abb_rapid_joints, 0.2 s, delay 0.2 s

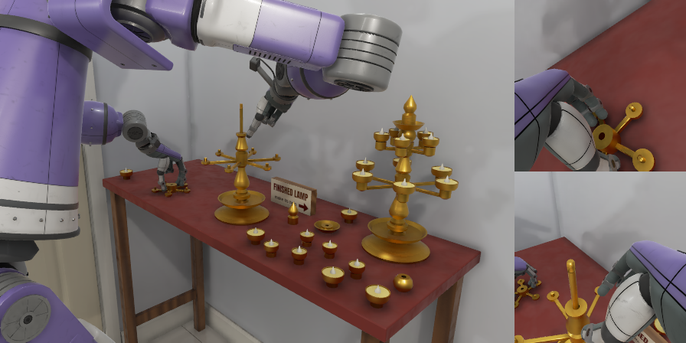R joints 84 63 -77 114 76 -34 40, 481 -111 230, -12 52 -85, 95 32 6, 26, tips 15 19 124, 15 75 125, 7 44 67, -10 42 60. L joints 47 42 -49 94 22 -51 41, 517 201 23, 2 0 -100, -99 12 -2, 47, tips 15 -17 125, 24 -79 126, 6 -78 126, -10 -40 66. Torso joints 465. Base. Camera -406 -649 431, 82 49 -29, 51 -86 1
T_ROB_R: MoveAbsJ [83.8,63.0,-76.8,113.6,75.9,-33.8,40.3], vmax, fine, tool0;
T_ROB_R: g_MoveTo 25.7;
T_ROB_R: Set_thumb [15.2,18.8,124.4];
T_ROB_R: Set_index [15.2,74.8,125.1];
T_ROB_R: Set_middle [6.5,44.2,66.8];
T_ROB_R: Set_ring [-10.3,42.2,60.1];
T_ROB_L: MoveAbsJ [46.8,41.8,-49.0,93.7,22.0,-50.7,40.8], vmax, fine, tool0;
T_ROB_L: g_MoveTo 46.8;
T_ROB_L: Set_thumb [15.2,-16.7,124.7];
T_ROB_L: Set_index [23.7,-78.9,125.7];
T_ROB_L: Set_middle [6.1,-78.0,125.6];
T_ROB_L: Set_ring [-9.8,-40.4,66.0];
Set_torso [464.7];
Set_base [0.0,0.0,0.0];

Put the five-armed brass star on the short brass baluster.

T_ROB_R: MoveAbsJ [84.9,64.9,-75.5,111.3,84.2,-34.8,32.4], vmax, fine, tool0;
T_ROB_R: g_MoveTo 28.2;
T_ROB_R: Set_thumb [15.2,17.3,124.4];
T_ROB_R: Set_index [15.1,76.0,125.0];
T_ROB_R: Set_middle [6.5,43.7,74.0];
T_ROB_R: Set_ring [-10.2,40.5,66.2];
T_ROB_L: MoveAbsJ [46.7,41.8,-48.9,93.8,21.9,-50.7,40.9], vmax, fine, tool0;
T_ROB_L: g_MoveTo 39.5;
T_ROB_L: Set_thumb [15.2,-18.6,124.7];
T_ROB_L: Set_index [23.6,-74.8,125.7];
T_ROB_L: Set_middle [6.1,-75.5,125.4];
T_ROB_L: Set_ring [-9.9,-39.9,66.4];
